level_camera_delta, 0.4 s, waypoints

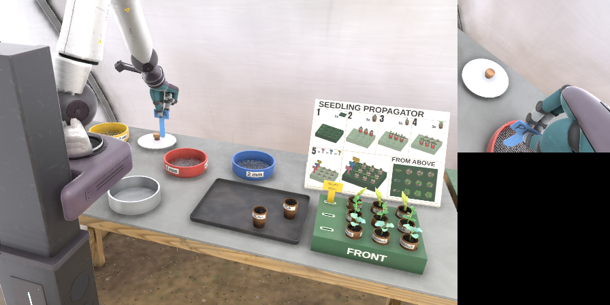R -208 449 1202, 1 100 3, 30 -3 95, 0, tips 15 40 124, 24 53 125, 6 53 125, -10 43 56, -22 42 50. Base. Camera 662, 1 44 90, 100 -3 0

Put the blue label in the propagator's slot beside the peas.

R648500414502499499500t501514495i499494498m499493497r500500500l500500500
